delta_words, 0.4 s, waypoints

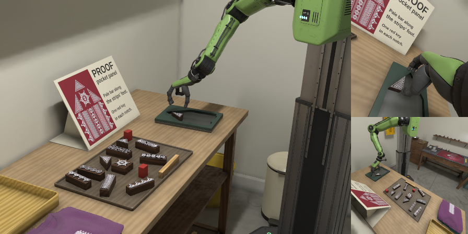R 39 764 1992, -4 100 1, -87 -4 50, 56, tips 15 11 124, 24 82 126, 7 83 125, -10 40 66. Base. Camera 854, 1 39 92, 100 -3 0

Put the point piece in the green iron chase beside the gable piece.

R left 24 up 13 near 12 tipnear 2 cw 18 tipleft 7 close 15t500507500i500492500m500492500r500500501 B500500499
